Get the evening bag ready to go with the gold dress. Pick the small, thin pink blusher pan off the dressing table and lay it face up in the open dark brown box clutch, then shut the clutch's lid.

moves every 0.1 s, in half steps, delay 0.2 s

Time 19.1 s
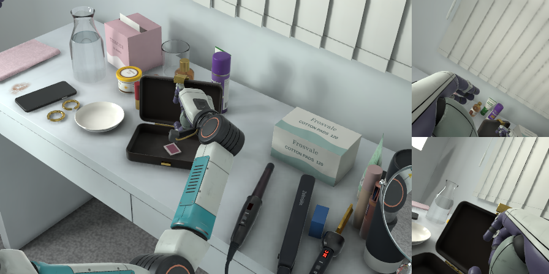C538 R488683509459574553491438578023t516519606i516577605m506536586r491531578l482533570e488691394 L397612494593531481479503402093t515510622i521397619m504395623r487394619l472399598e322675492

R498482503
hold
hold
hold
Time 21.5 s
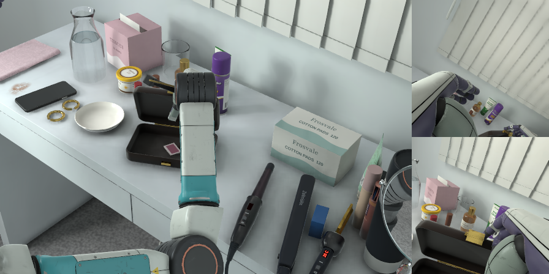C538 R491669498471589536531473591043t515505621i515590621m506536586r491531578l482533570e499675390 L397612494593531481479503402093t515510622i521397619m504395623r487394619l472399598e322675492

R491534470519490495500
R489540468525486494500
R490542471527484496500
R492542475527484496500
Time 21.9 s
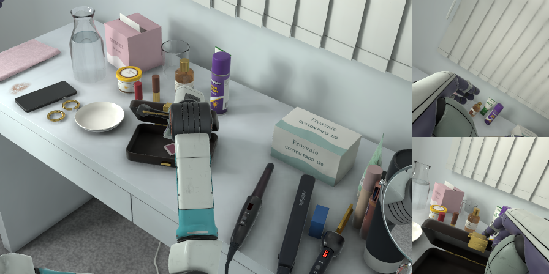C538 R488675491472585545524461589043t515505621i515590621m506536586r491531578l482533570e499684378 L397612494593531481479503402093t515510622i521397619m504395623r487394619l472399598e322675492

R492542481527484496500
R492540484525486497500e488528454
R496536486525488497500
R496532489524488499500
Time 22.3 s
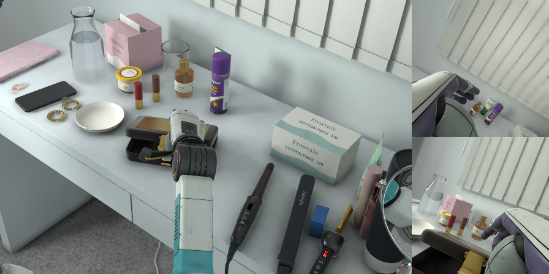C538 R486684487469575558512442581043t515505621i515590621m506536586r491531578l482533570e496694366 L397612494593531481479503402093t515510622i521397619m504395623r487394619l472399598e322675492

R498526493518488499500
R497518495514490498500
R497512485511494499500t498500500
R494508472510498500500t499500500
